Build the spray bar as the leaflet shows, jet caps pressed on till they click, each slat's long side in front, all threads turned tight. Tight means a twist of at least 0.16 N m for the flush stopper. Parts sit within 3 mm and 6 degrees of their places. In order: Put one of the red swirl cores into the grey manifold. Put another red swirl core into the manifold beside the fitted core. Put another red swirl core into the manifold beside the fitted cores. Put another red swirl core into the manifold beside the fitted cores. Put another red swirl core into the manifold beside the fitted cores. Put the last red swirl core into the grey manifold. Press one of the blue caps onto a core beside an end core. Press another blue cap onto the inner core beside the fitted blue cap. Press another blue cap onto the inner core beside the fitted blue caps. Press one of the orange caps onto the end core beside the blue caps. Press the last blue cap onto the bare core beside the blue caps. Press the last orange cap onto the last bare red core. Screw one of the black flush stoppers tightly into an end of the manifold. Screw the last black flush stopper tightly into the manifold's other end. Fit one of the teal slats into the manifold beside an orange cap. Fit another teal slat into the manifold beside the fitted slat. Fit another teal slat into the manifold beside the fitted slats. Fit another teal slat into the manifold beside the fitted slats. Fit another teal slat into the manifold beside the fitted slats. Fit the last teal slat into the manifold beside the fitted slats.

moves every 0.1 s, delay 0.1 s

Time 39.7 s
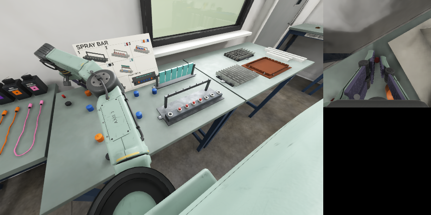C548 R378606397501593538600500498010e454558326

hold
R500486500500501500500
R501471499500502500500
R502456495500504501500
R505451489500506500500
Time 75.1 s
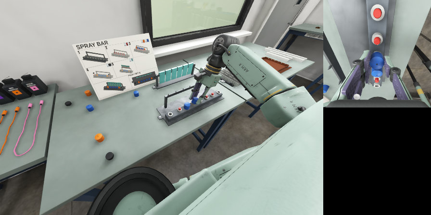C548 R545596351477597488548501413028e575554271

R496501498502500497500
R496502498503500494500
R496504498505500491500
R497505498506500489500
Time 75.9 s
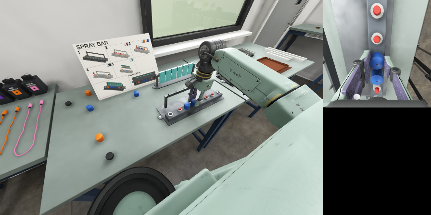C548 R544599350500600500548500412028e575549266

R500510500
R500511500
hold
hold
R500508500
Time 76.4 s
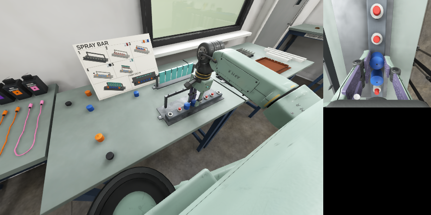C548 R544599351500600500548500412028e575549266

R500505500
hold
hold
R500500501500500500500
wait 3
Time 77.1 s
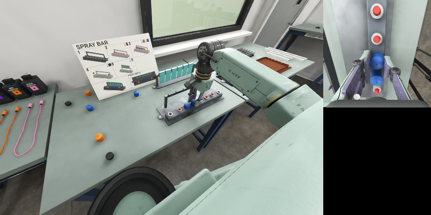C548 R544599350500600500548500412028e575549266

R500501500500500500511
hold
R500500500
hold
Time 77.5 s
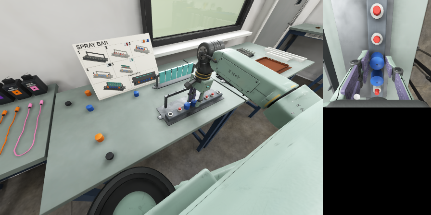C548 R544599350500600500548500412039e575549266

R500495500
R500485500
R497471501500500500509
R491458503e492485508
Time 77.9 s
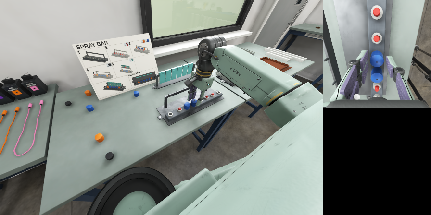C548 R544595350500600500548500412039e574548266

R481454506e490486515
R467463511e488491526
R454477515e486497535
R447491517e484499537
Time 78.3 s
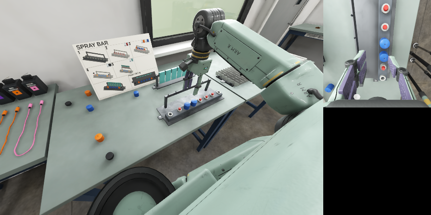C548 R531578355500600500548500412048e569542276

R445500518
R446506518
R445508518e478503538
R447510517
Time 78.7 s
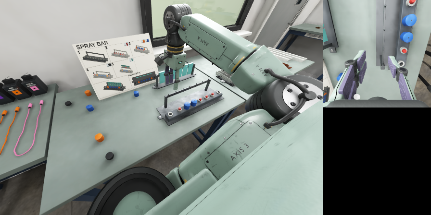C548 R511579361501600500548499412048e562541288

R446510517
R446509518
R446509518
R447509517
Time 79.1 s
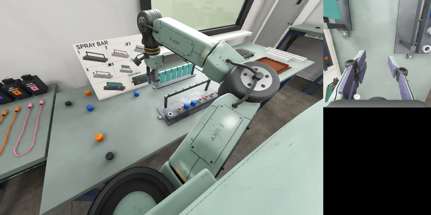C548 R486583370501600499548499412048e547542307

R446512517
R448517516
R455522514
R470524510
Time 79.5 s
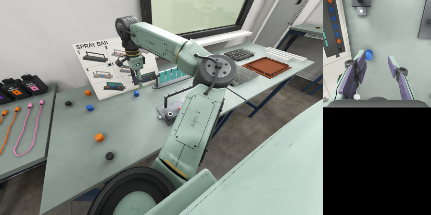C548 R467588375501600499548499412048e536543316

R485522506
R496513502501500501500
hold
hold
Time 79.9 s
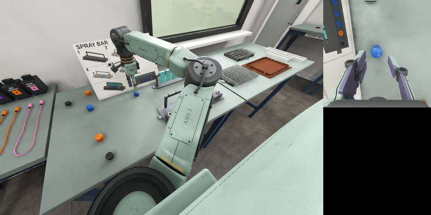C548 R461595377500600500548500412048e530546321

hold
R501512502
R502523504
R502528503
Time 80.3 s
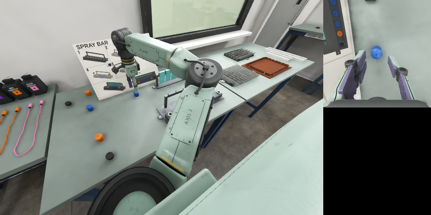C548 R462600378500600500548500412048e531549322

R501525501
R500516500
hold
hold
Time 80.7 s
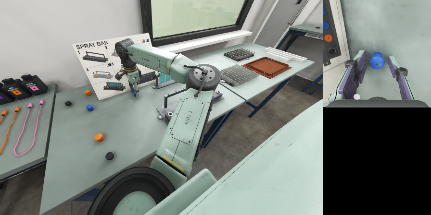C548 R462607379500600500548500412048e532552322

R500499500500500500467
hold
R500500500
hold
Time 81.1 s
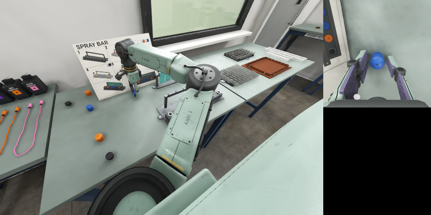C548 R462607379500600500548500412039e532552322

hold
hold
hold
hold
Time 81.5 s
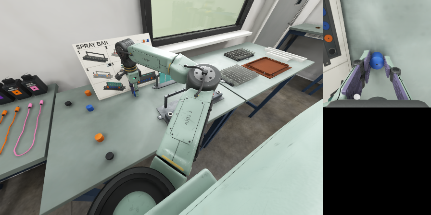C548 R462607379500600500548500412028e532552322

hold
hold
R501486500
R504472501500500501500
R516464505499500502500
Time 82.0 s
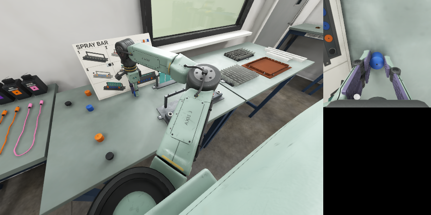C548 R462605378500600500548500412028e532551322

R530465508498500503500
R544473505498500503500
R551481498498500503500
R554485491498500503500
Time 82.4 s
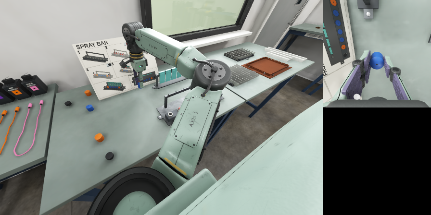C548 R473591381496600498548500412028e537547317

R553486487498500503500
R554486485498500503500
R554487484497500503500
R554487483497500503500
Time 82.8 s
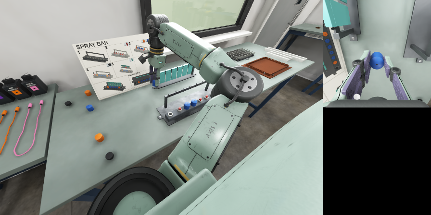C548 R495585376491600497548501412028e551547307

R554486483498500503500
R554486483498500503500
R552487484497500503500
R554487484497500503500e514495476
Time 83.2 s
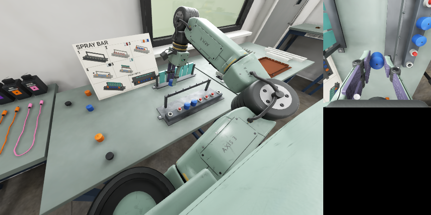C548 R520579368486599493548501412028e563548292

R554489484498499503500e511487472
R553495483498500503500e511491474
R551504484498500502500e512502479
R545520487498500502500e512507481
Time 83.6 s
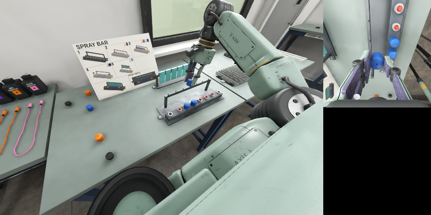C548 R539575362481598491548501412028e567545284

R536533490498500503500e510507483
R522537493
R509530497499500501500
R502519499
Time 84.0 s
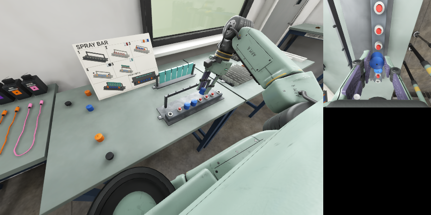C548 R555588357477597488548501412028e572551276

hold
hold
hold
R501505501
